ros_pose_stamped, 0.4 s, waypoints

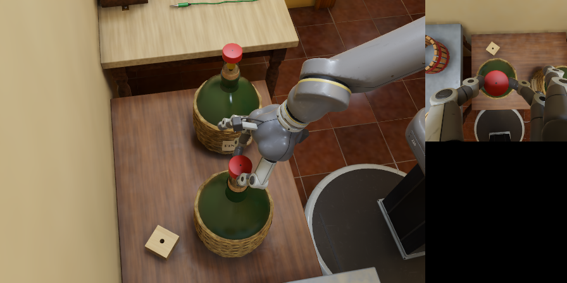R 620 -20 393, 44 -3 -90, -13 -99 -3, 42, tips 0 -34 175, 30 99 175, 0 31 177, -30 95 176. Base. Camera 793 376 1210, -13 -49 -86, -97 22 2
pose: {position: {x: 0.6196, y: -0.0196, z: 0.3935}, orientation: {x: -0.972, y: 0.065, z: -0.225, w: 0.001}}
gripper: {position: 0.0419}
thumb: {thumb_x: 0.0000, thumb_y: -0.0342, thumb_z: 0.1752}
index: {index_x: 0.0303, index_y: 0.0989, index_z: 0.1751}
middle: {middle_x: 0.0000, middle_y: 0.0310, middle_z: 0.1772}
ring: {ring_x: -0.0303, ring_y: 0.0950, ring_z: 0.1762}
base: {forward: 0.0000, left: 0.0000, turn_left: 0.000}

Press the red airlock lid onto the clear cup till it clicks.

pose: {position: {x: 0.6196, y: -0.0196, z: 0.3835}, orientation: {x: -0.972, y: 0.065, z: -0.224, w: 0.002}}
gripper: {position: 0.0253}
thumb: {thumb_x: 0.0000, thumb_y: -0.0060, thumb_z: 0.1652}
index: {index_x: 0.0303, index_y: 0.0988, index_z: 0.1752}
middle: {middle_x: 0.0000, middle_y: -0.0105, middle_z: 0.1593}
ring: {ring_x: -0.0303, ring_y: 0.0949, ring_z: 0.1763}
base: {forward: 0.0009, left: 0.0000, turn_left: 0.000}
